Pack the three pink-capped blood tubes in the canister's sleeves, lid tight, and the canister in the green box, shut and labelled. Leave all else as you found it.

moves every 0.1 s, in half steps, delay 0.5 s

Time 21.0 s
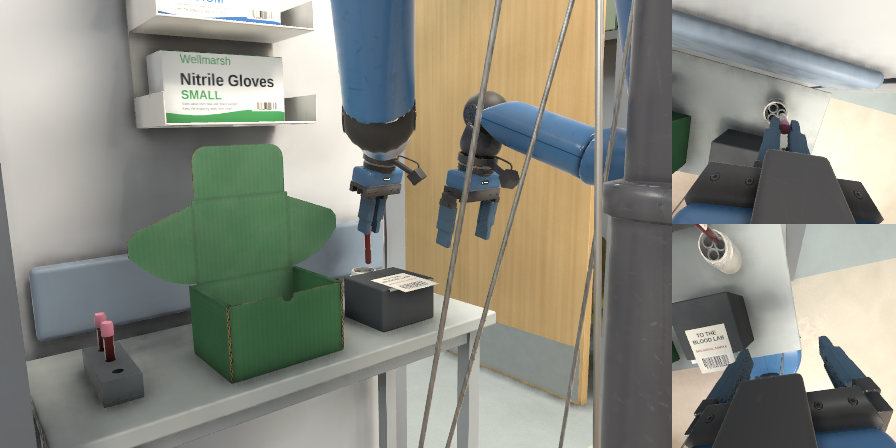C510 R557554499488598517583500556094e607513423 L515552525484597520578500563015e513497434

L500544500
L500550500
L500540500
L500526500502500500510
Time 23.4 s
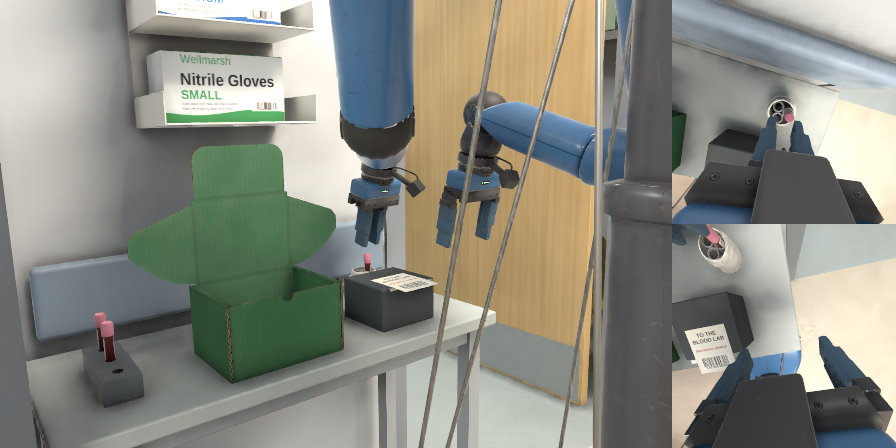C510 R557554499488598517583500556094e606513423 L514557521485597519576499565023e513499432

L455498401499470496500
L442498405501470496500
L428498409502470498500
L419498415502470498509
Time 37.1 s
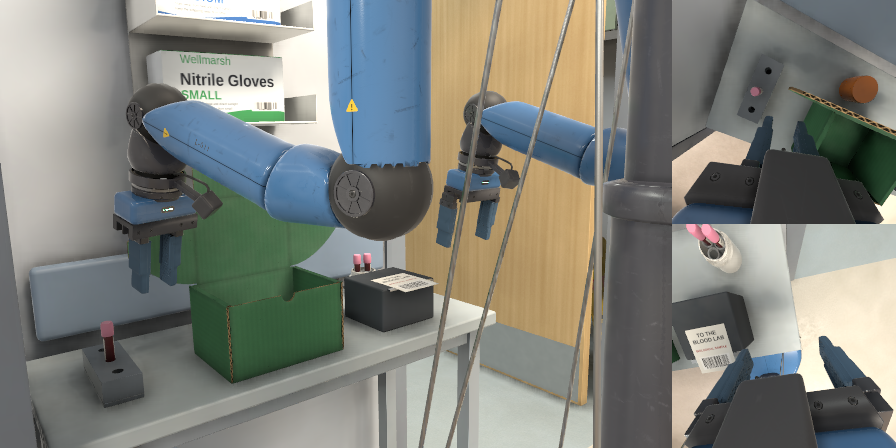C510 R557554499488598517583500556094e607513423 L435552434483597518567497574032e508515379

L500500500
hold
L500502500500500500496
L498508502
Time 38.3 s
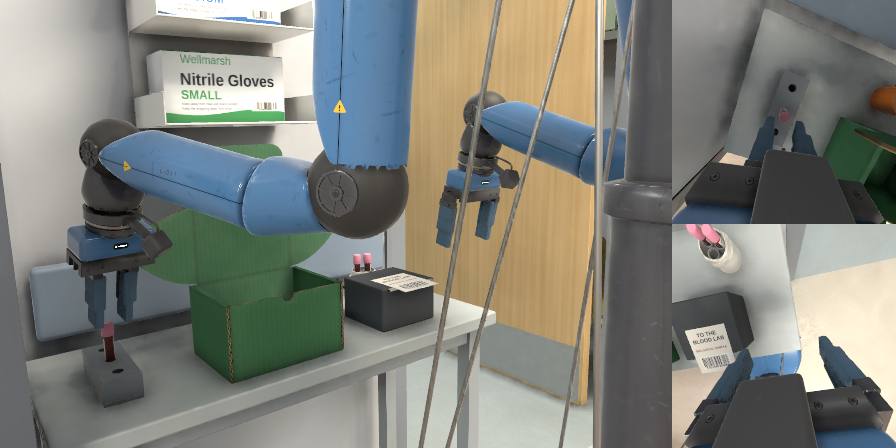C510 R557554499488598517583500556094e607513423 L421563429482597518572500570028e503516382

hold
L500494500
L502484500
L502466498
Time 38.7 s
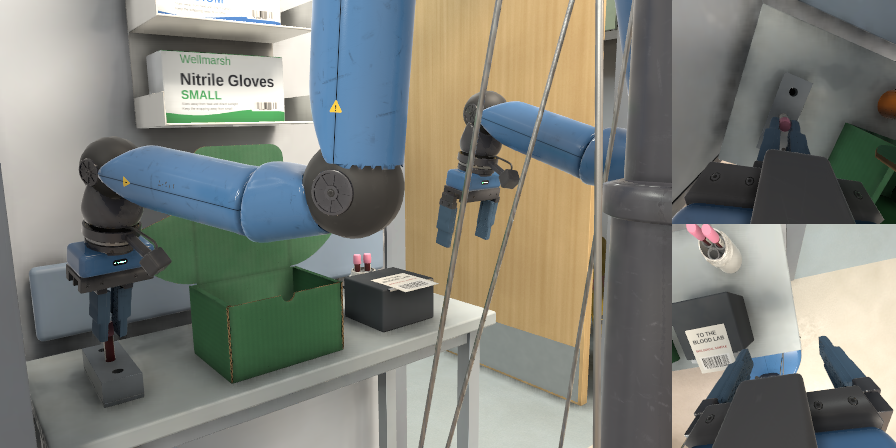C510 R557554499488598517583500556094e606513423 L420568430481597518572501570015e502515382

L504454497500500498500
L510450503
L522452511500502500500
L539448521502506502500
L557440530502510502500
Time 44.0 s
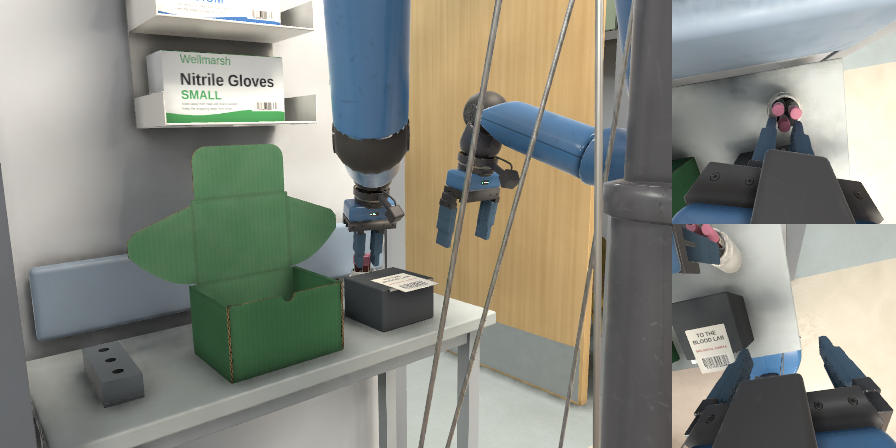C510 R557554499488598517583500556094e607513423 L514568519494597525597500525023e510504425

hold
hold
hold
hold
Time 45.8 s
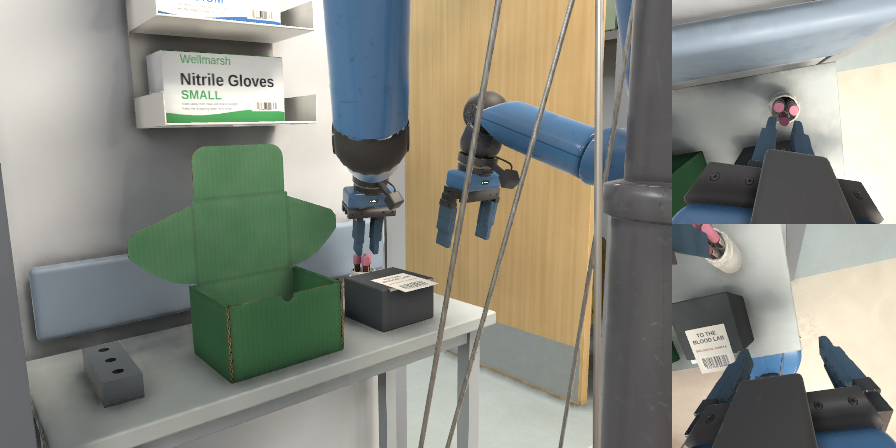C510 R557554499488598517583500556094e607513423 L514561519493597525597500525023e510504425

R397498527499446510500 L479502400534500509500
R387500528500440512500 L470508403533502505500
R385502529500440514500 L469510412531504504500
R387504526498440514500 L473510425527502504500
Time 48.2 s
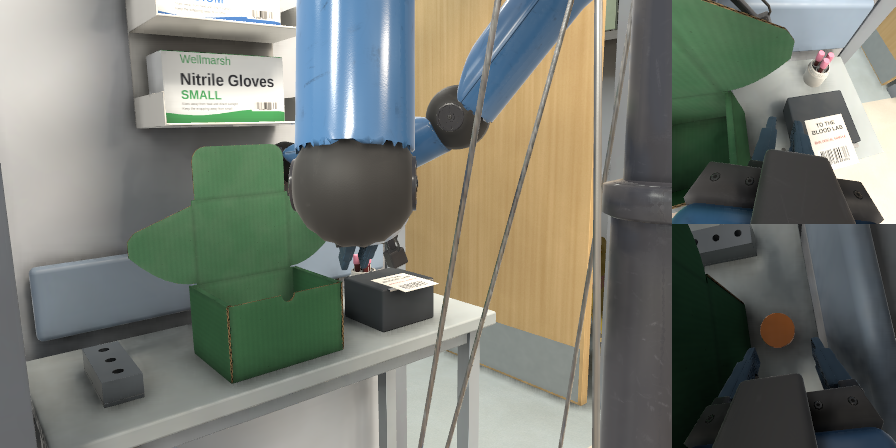C510 R453567484460588472443500582074e547498465 L505556475483571568597500524023e501512356

R493520491
R486532486
R483542482 L500500500
R486534486
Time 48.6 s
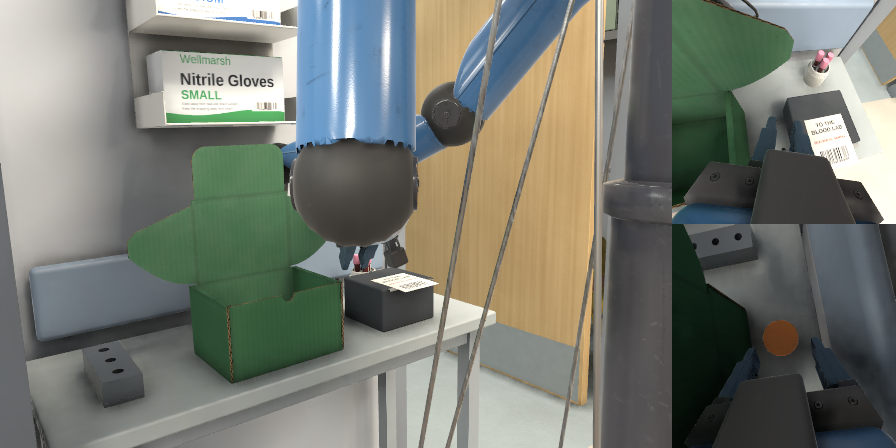C510 R451567482461588473444500583074e545497465 L505556475483571568597500524023e501512356

R491522491502500500460
R495510495502502500460
R500504498500502500460
R500502500500500500460
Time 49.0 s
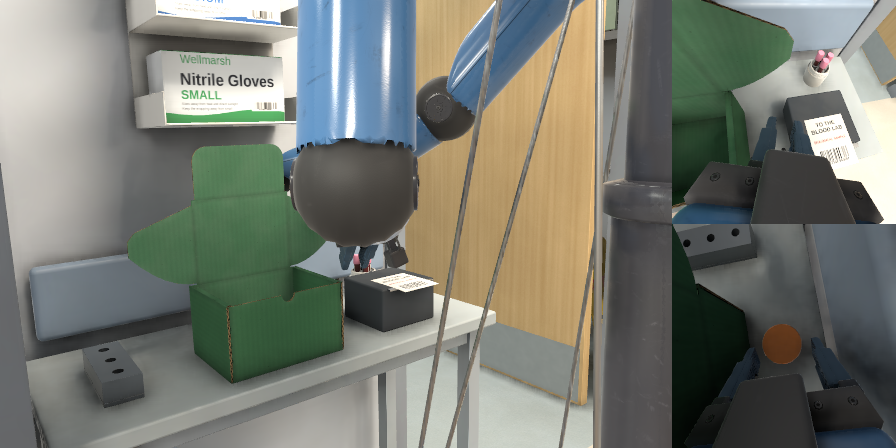C510 R449573480461588473444500583074e542495465 L505556475483571568597500524023e501512356

R500500500500500500460
R500500500500500500490
R500500500500500500490
R500500500500500500490
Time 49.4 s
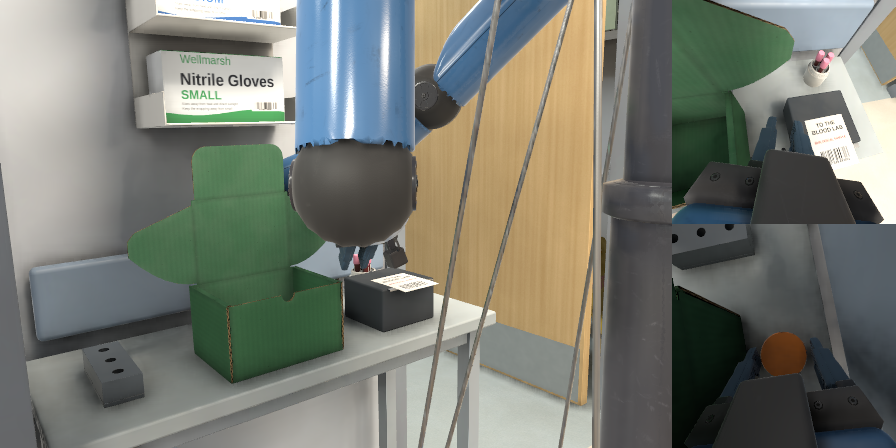C510 R447577478461588474444500583063e536490465 L505556475483571568597500524023e501512356

hold
hold
hold
hold
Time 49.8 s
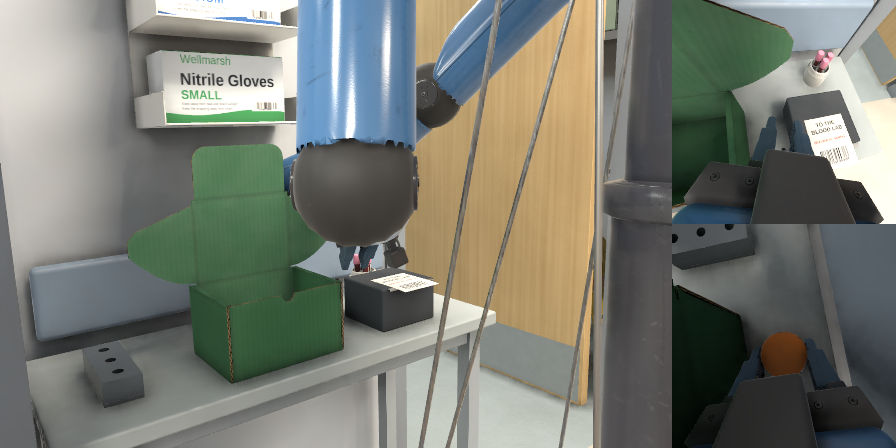C510 R447578478461588474444500583058e536490465 L505556475483571568597500524023e501512356

R500488500
R500478502500498500500
R505474507498498500500
R510474515
R520474525496500503500
R531474534494500503500
R549470545494504503500
R562466554496508501500
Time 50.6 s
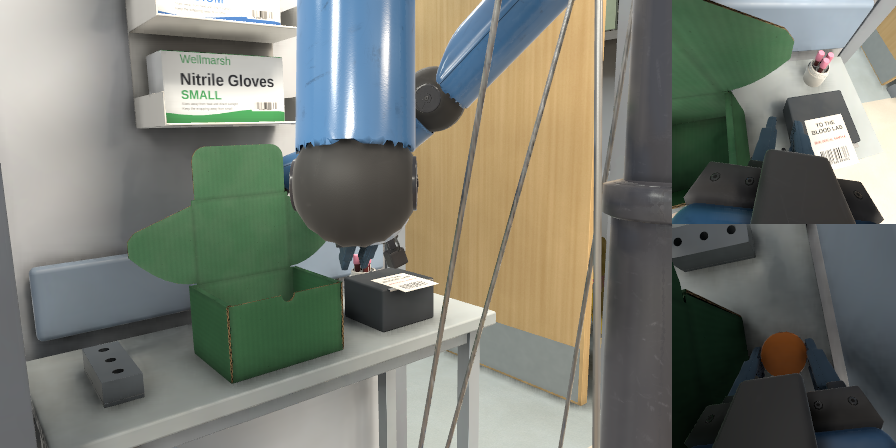C510 R447575478461588474444500583058e538491465 L505556475483571568597500524023e501512356

R573464556498512498500
R575464560499516496500
R580466563499520494500
R582466567499522496500
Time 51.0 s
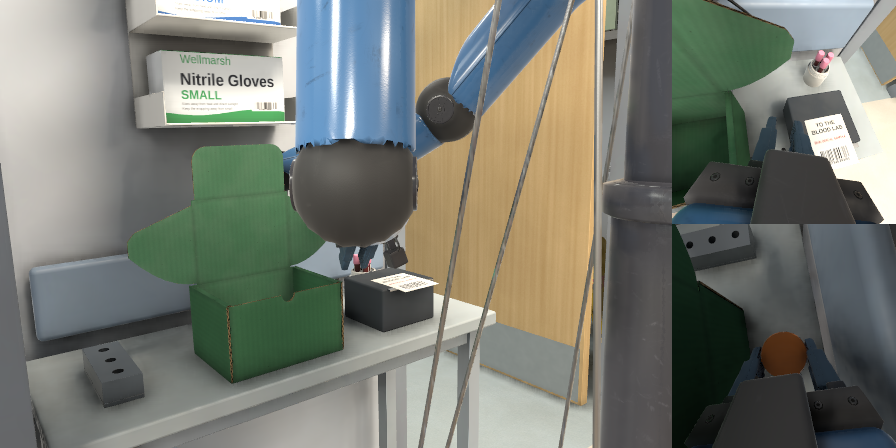C510 R451570482460587472444501583058e544496466 L505556475483571568597500524023e501512356

R586468564501524496500
R589470560504526497500
R593472557504528499500
R593474555504528499500
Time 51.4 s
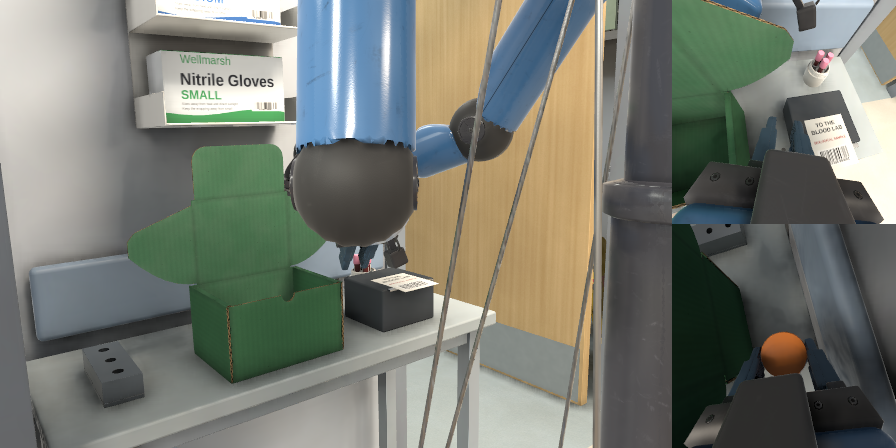C510 R467562496458587473451503587058e558504466 L505556475483571568597500524023e501512356

R584482551504524499500
R573492542502520500500
R553504533502516500500
R538512523502510500500
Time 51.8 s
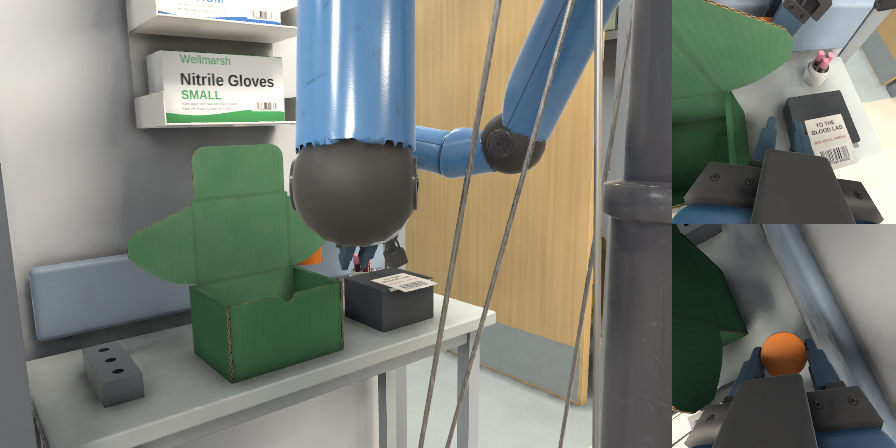C510 R484555508457588481466504594058e570509465 L505556475483571568597500524023e501512356

R524514515502506500500
R515514508502504500500
R507508503
R502502502500502500500
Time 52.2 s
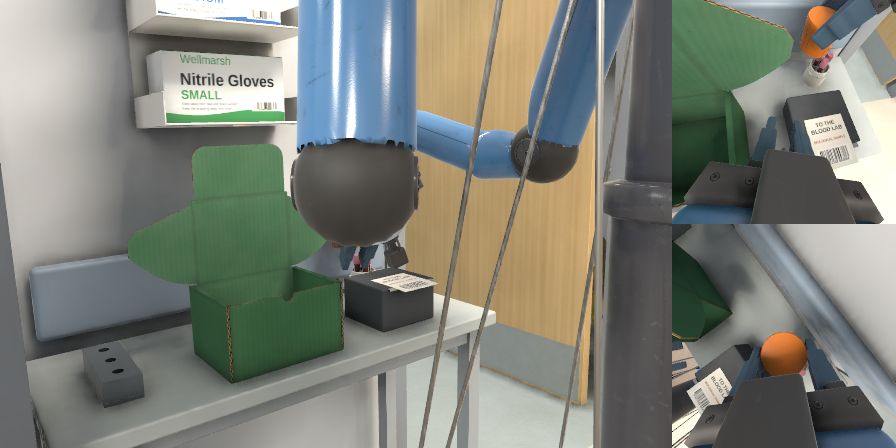C510 R503550519454588492485501599058e580512461 L505556475483571568597500524023e501512356

hold
hold
R498506498
R498516498
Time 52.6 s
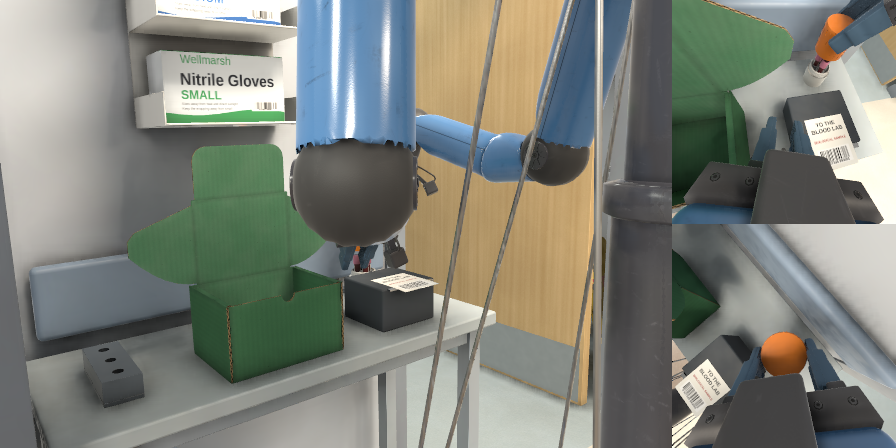C510 R512553524453588496492500600058e583513460 L505556475483571568597500524023e501512356

R500526498
R502534498
R500534498
R500528500
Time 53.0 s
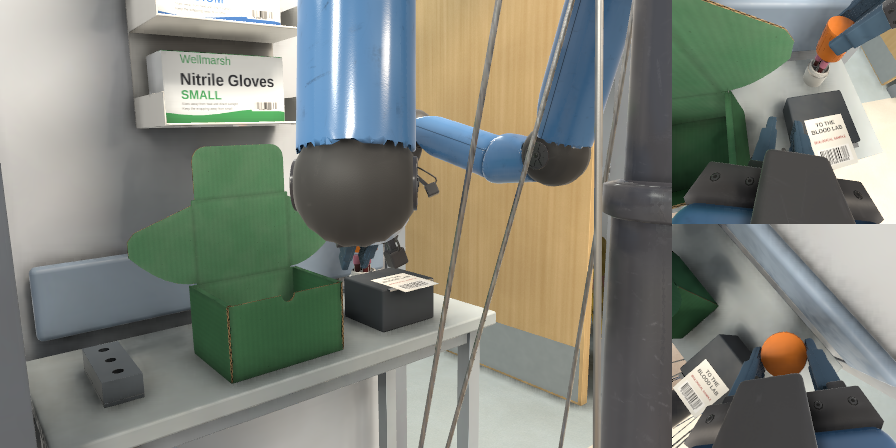C510 R512553524453588497493500600058e583513460 L505556475483571568597500524023e501512356

R500520500
R500516500
R500510498
R500508500500500500515
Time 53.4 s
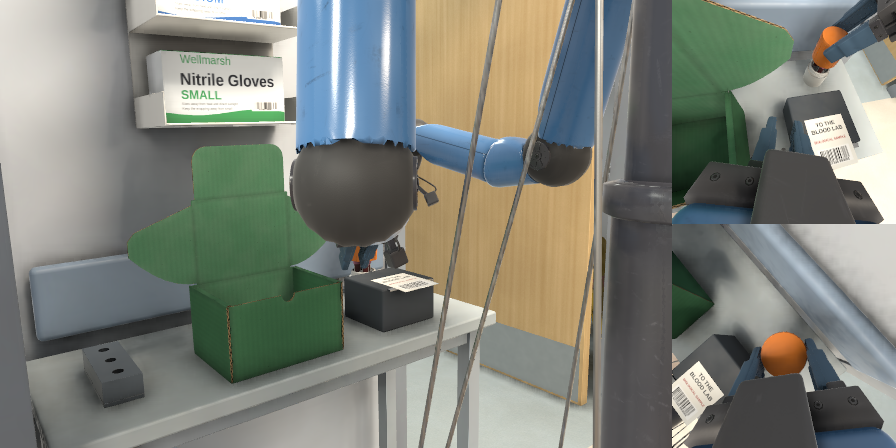C510 R512558524453588497493500600058e583513459 L505556475483571568597500524023e501512356

hold
R500502500
hold
hold
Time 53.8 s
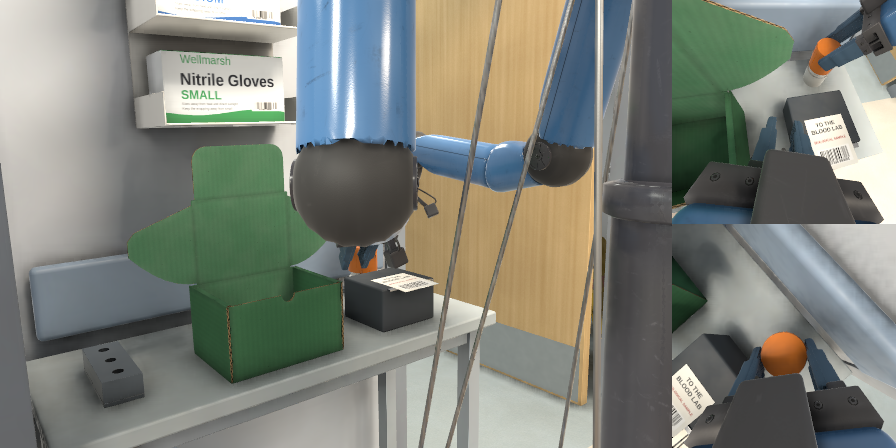C510 R512564523453588497493500600058e583513459 L505556475483571568597500524023e501512356

hold
hold
hold
R508488501 L501498506500494498500
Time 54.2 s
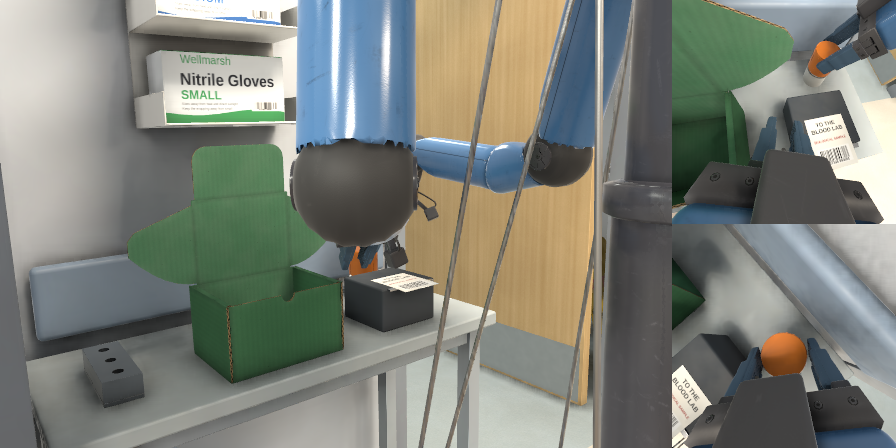C510 R511565523453588497493500600071e583513459 L505556475483571568597500524023e501512356

R514474500 L502498514499486494500
R520462501498502500500 L503498524496474486500
R527456502494504499500 L503496534493462481500
R527462504486512500500 L504494542491452479500
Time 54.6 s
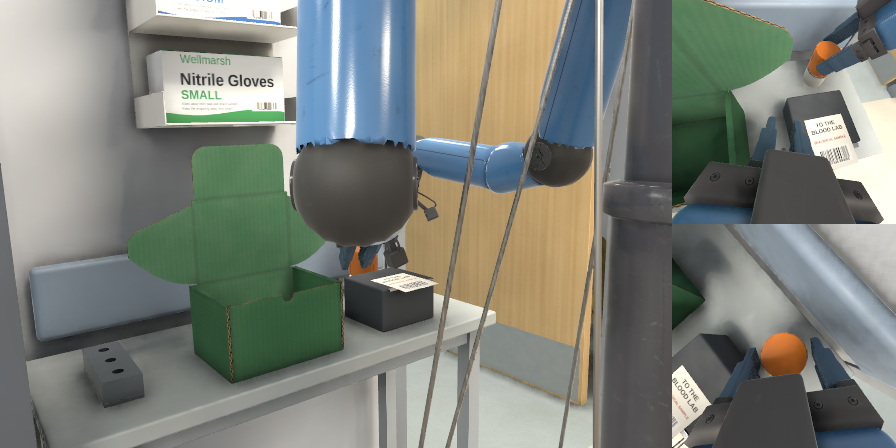C510 R511566523453588497493500600073e583513459 L505556475483571568597500524023e501512356

R523474505476522499500 L507494546490448475500
R519486505465532499500 L507494548490448475500
R517496504459540498500 L505496548490448475540
R515500504455542496500 L507494548492446475540
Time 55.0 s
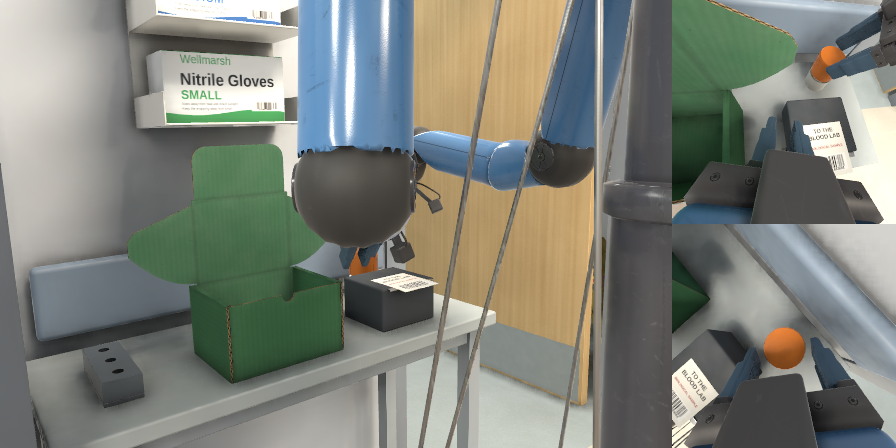C510 R514560523453588497494500600073e584513458 L506556478479573565594495535023e502513362

R512504502455542496500 L507494546492446475540
R510506503455542496500 L509494545492448475540
R510508503455542496500 L509494547492448475534
R510508503455542496500 L507492548490446475500
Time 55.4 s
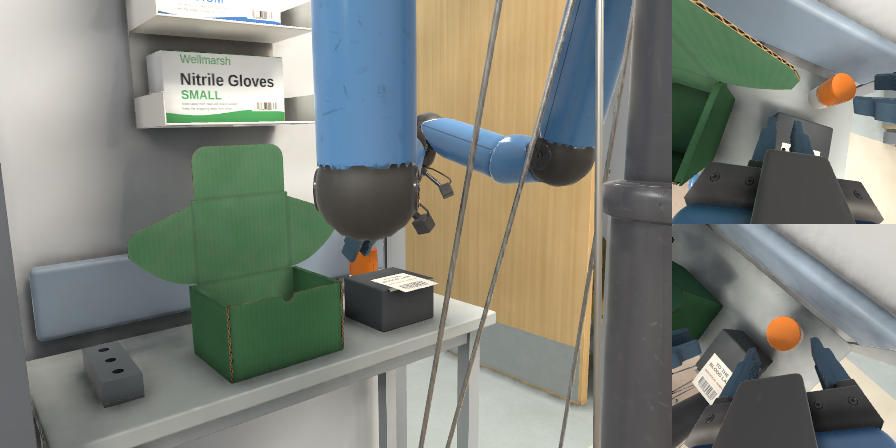C510 R519554524453587490506514599073e585513461 L507555486472581552575485564023e506516381

R510508503455542496506 L507492548490446475500
R510510503455540496500 L507492549492448475500
R508510503455540496500 L507494549492448475500
R508510501455540494500 L507496549492448475500
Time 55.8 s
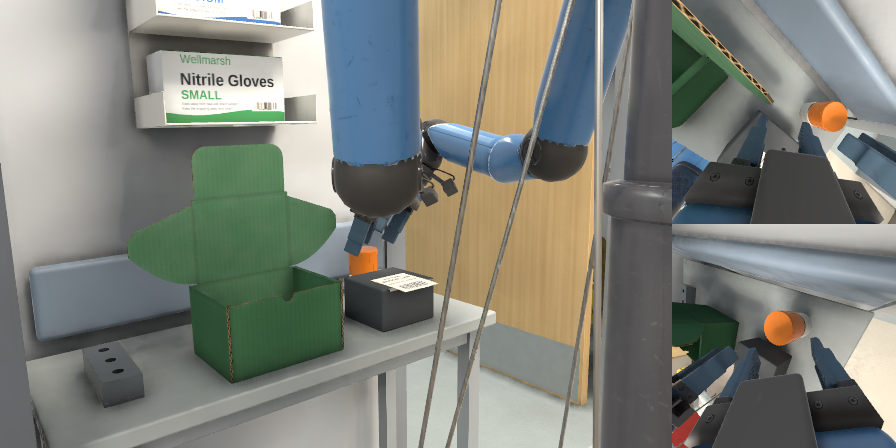C510 R522555525448582476540548578073e584511466 L508554498471590532535479591052e510513402

R508512501455540494500 L507500549492448475500
R508514501455540494500 L508508543493454479500
R506514501453538495500 L507514535493464483500
R507514503453538495500 L503518524496476488500
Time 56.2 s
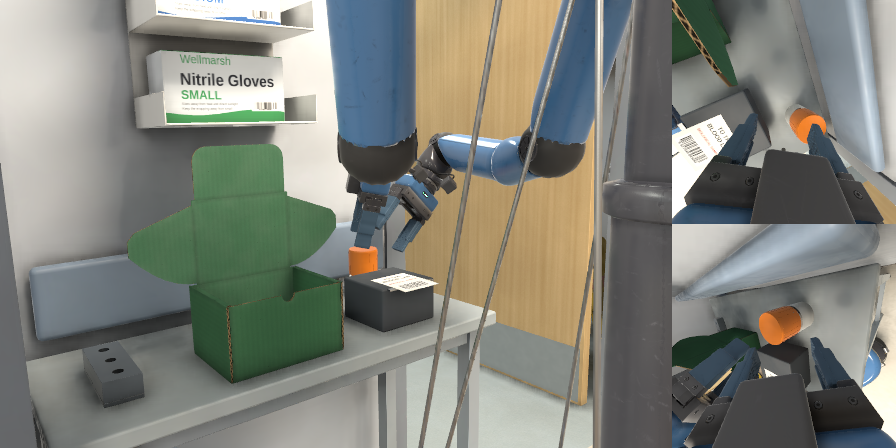C510 R525557526440573466561568540073e585510470 L510553509479597515491483598072e511505422

R507516503453538495500 L502518514499486492500
R508518501453538495500 L503512504499494496500
R506518501453538495500
R506520501453536495500 L500498500
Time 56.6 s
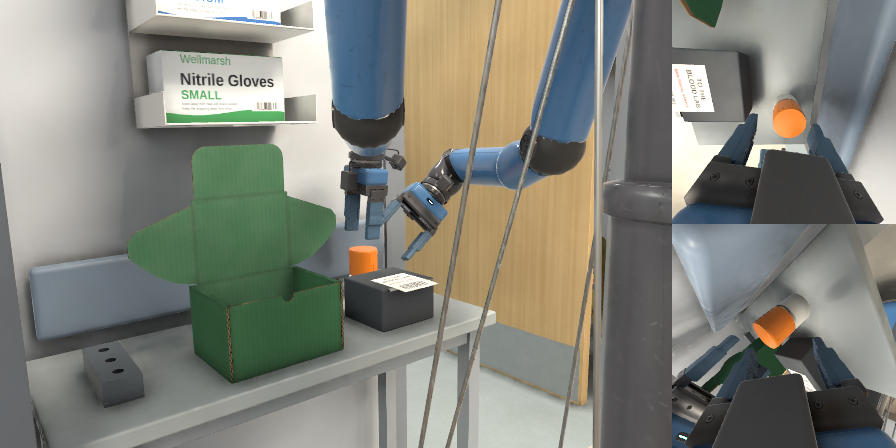C510 R526560526432562462569572494079e587510472 L512553520493600502452495588072e510494439

R504522501453536495500
R500522502451536495500
R498524500451536495500
R492526499457532494500
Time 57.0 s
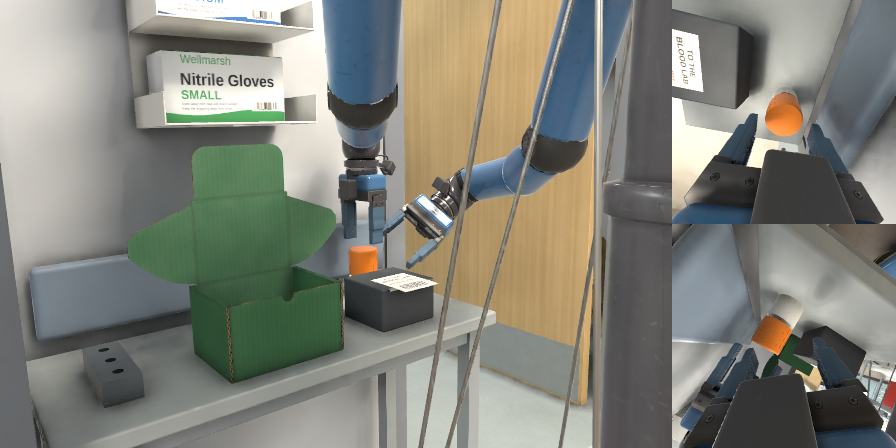C510 R528564527422550462563559449079e588509474 L513557523500600499441501581072e509489444

R488526498463528495500
R483520496473520496500
R483516494484512498500
R488508498492506499500
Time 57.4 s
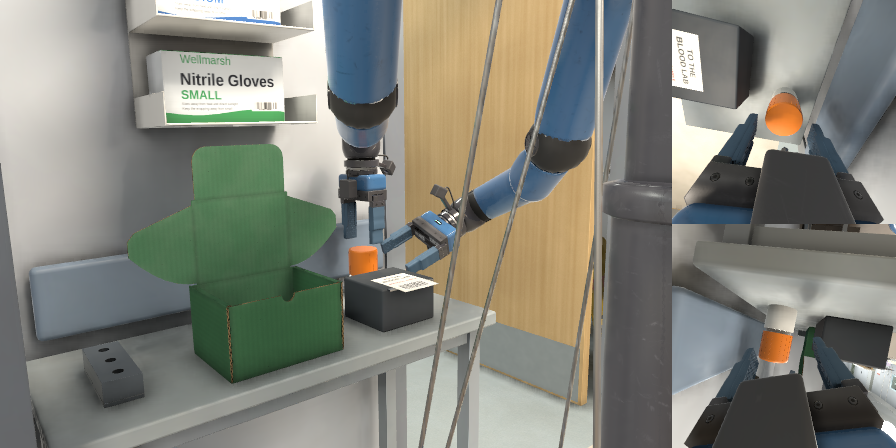C510 R529568527414540468545531416079e590509475 L513557524500600500441500581072e509489444

R496502501
hold
hold
hold
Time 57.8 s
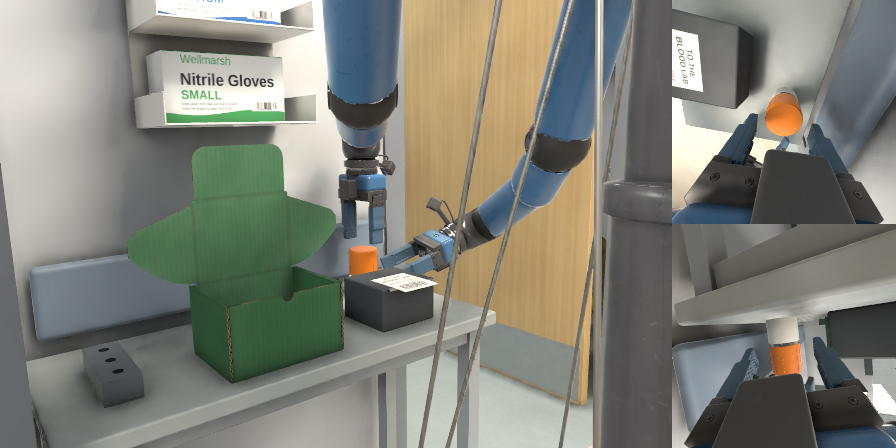C510 R526574527409535476526504404079e590509475 L513557524500600500441500581072e509489444

hold
R492502497500500500495
R483506494 L500500500
R471510492 L500508500
R458514490502498500500 L500516500
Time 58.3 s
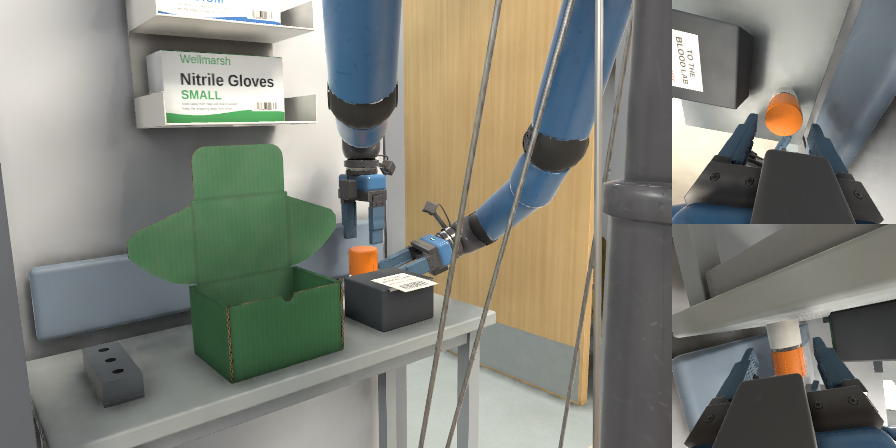C510 R525575527409534478524500403079e589509475 L513557524500600500441500581072e509489444

R452516487 L500528500
R454516486 L500536498502498500500
R466512491 L500530498
R481508495500500500460 L500520498500500500460
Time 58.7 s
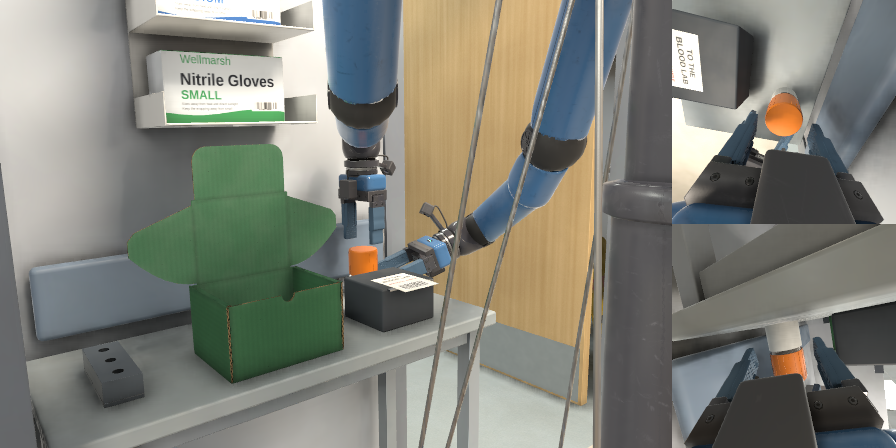C510 R522576526409534478524500403074e588508476 L513557524500600500441500581072e509489444

R492502499500500500460 L500510500500500500460
R496500499500500500460 L500504500500500500460
R500500498500500500490 L500500500500500500460
R500500500500500500490 L502500500500500500460
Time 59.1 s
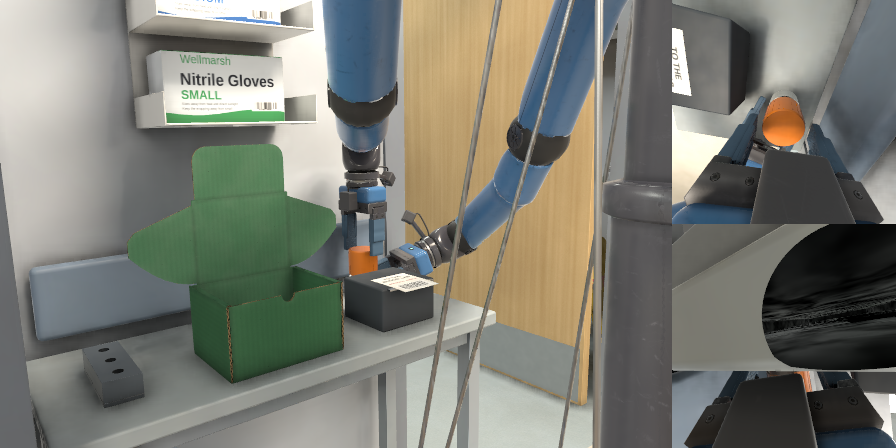C510 R512580523409534477525500403074e583506479 L513564523500600500441500580072e509489445

R500500500500500500490 L500500500500500500490
L500500500500500500490
L500500500500500500490
hold
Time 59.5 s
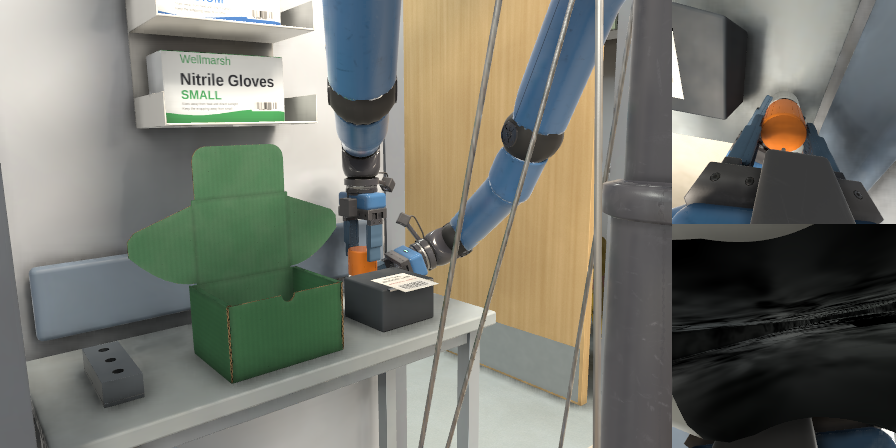C510 R510580523409534477525500403057e582505481 L512566524500600500441500580057e509488446

hold
hold
hold
L500500500500544500500
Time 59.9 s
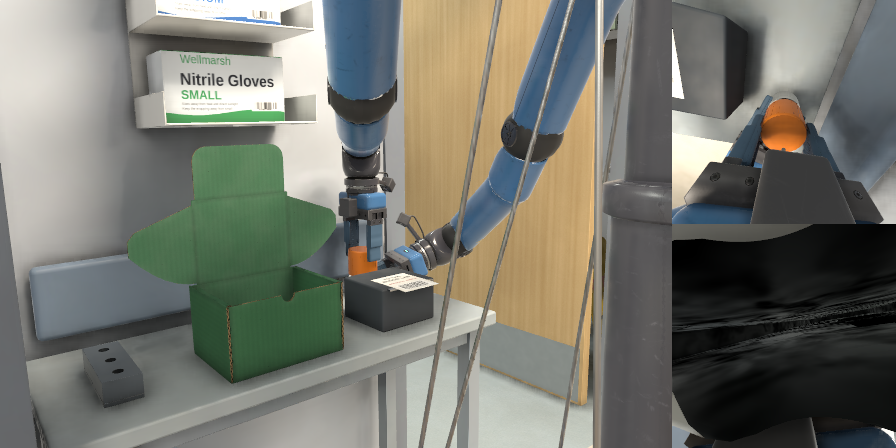C510 R510580523409534477525500403057e582505481 L512566523500600500441500580057e509487446

L500500500500586500500
L500500500500600500500
L500500500500602500500
L500500500500602500500
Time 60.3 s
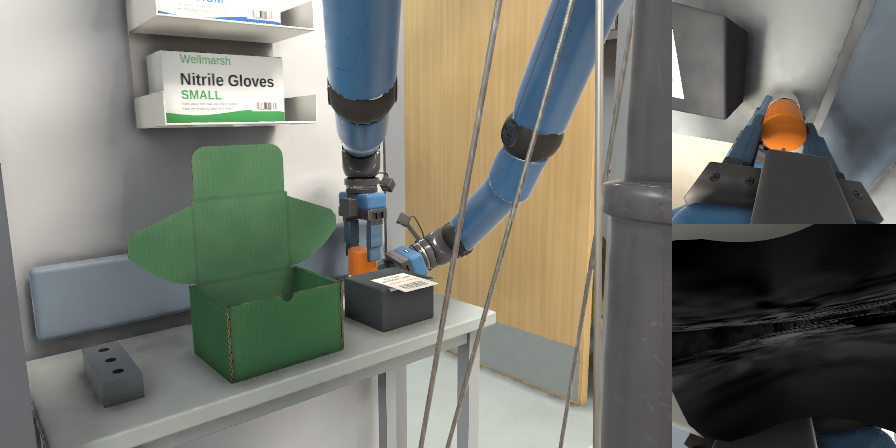C510 R510580523409534477525500403057e582505481 L512566523500600500441500580057e509488446

L500500500500600500500
L500500500500600500500
L500500500500602500500
L500500500500602500500
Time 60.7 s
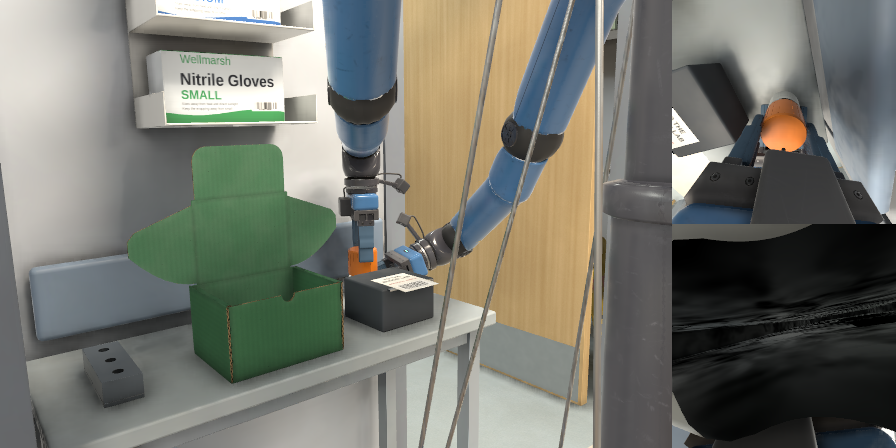C510 R510580523409534477525500403057e582505481 L512566523500600500498500600057e509488446

L500500502500602500500
L500500502500602500500
L500500502500602500500
L502500502500602500500
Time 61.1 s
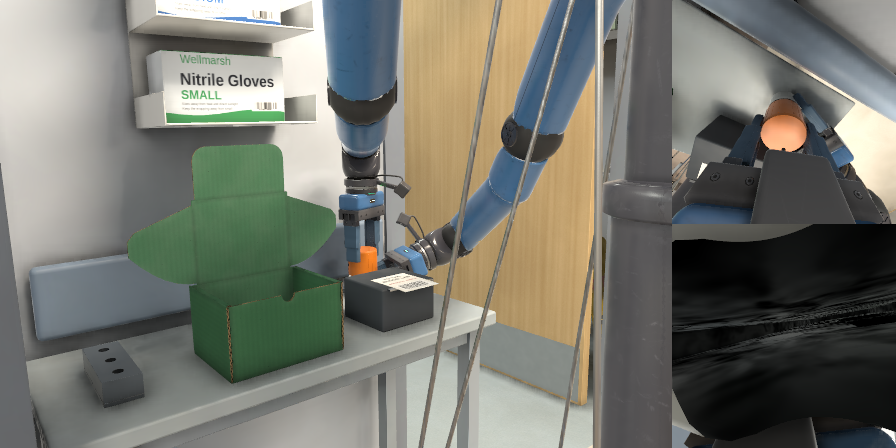C510 R510580523409534477525500403057e582505481 L512566523500600500568500573057e509488446

L502500502500600500500
L502500500500602500500
L502500500500602500500
L502500500500602500500
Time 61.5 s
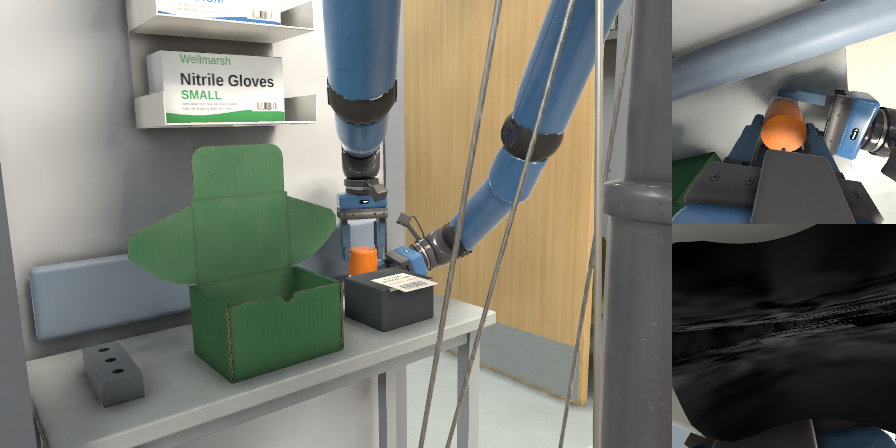C510 R510580523409534477525500403057e582505482 L512566523500600500600500503057e509488446

L502500502500602500500
L502500502500600500500
L502500500500598500500
L502500500500578500500
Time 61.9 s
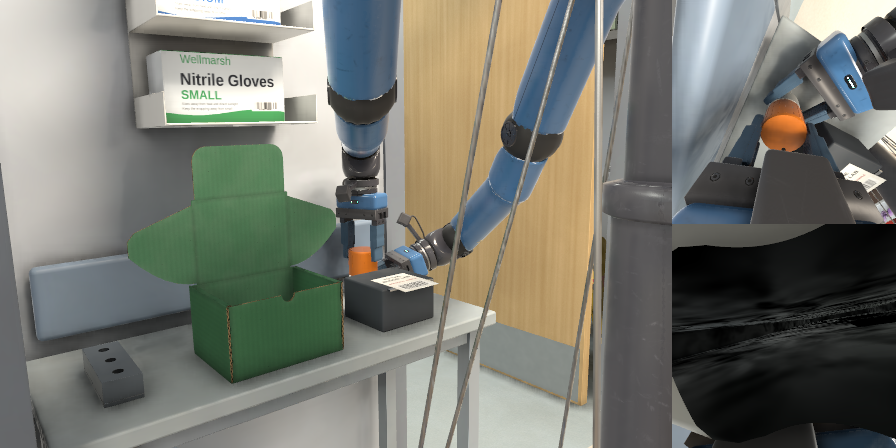C510 R510580523409534477525500403057e582505482 L512566523500600500580500440057e509488446

L502500500500554500510
L502500500500532500509
L502500500500514500500
L500500500500506500500
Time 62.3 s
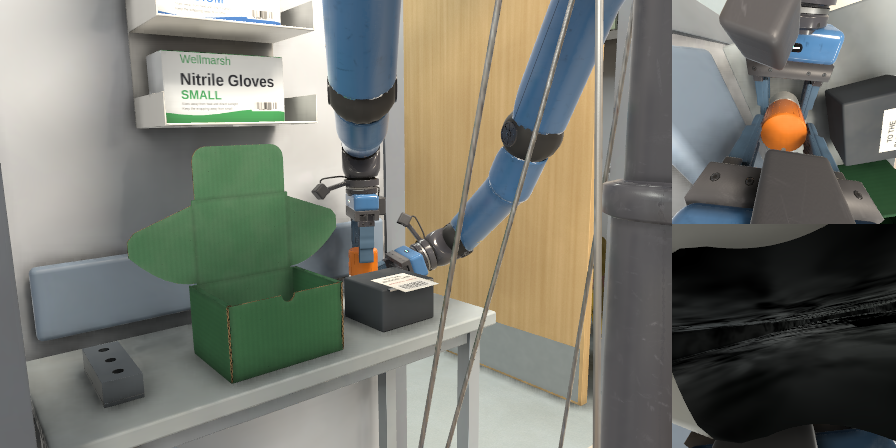C510 R510580523409534477525500403057e582505482 L512566523500600500506500400057e509487446

hold
hold
L500498500
hold
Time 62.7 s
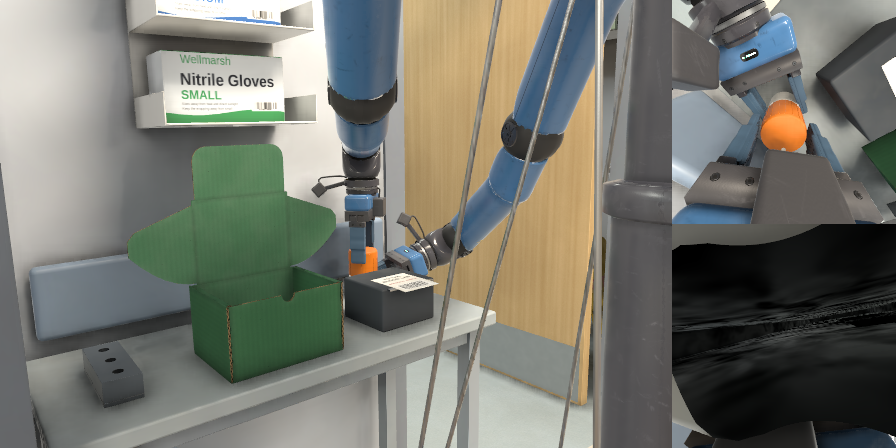C510 R510580523409534477525500403057e582505482 L513566523500600500470500405067e509488446

hold
hold
L500500500500456500500
L500500500500410500500
